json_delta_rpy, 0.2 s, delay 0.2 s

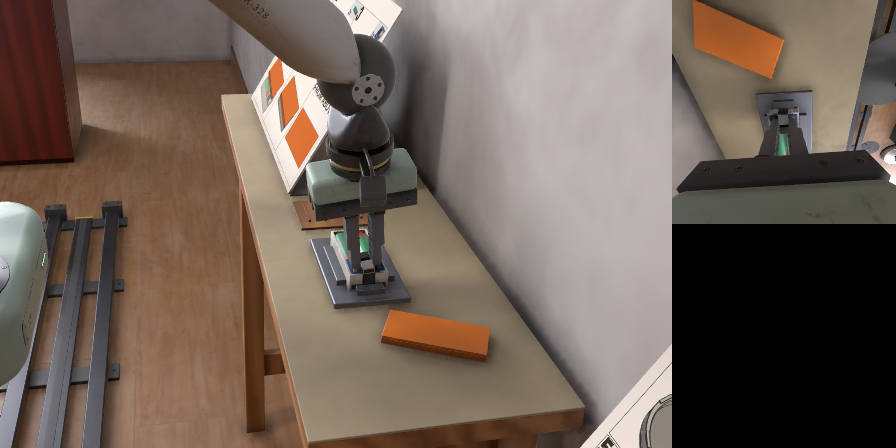R 524 -84 47, 12 11 -99, -99 2 -12, 13. Camera 314 -806 490, 21 86 -47, 98 -21 4

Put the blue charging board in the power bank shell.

{"arm": {"position": {"x": 1.1, "y": 1.5, "z": -4.2}, "rotation": {"roll": -2.6, "pitch": 2.7, "yaw": 0.5}, "grip": 0.06}}
